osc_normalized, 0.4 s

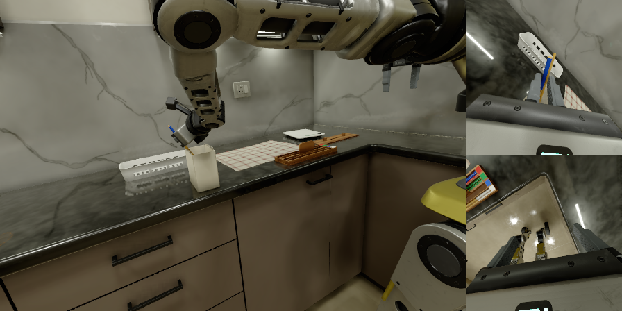R 420 -235 1097, 0 0 -100, 0 -100 0, 110. L 436 576 1029, 83 44 -35, 56 -71 43, 14. Camera -257 542 1139, 95 -18 -27, -21 -97 -11

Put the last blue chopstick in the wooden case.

[0.000, 0.000, 0.000, 0.000, 0.000, 0.000, -1.00, 0.011, -0.007, 0.064, 0.044, 0.003, -0.003, 1.00]
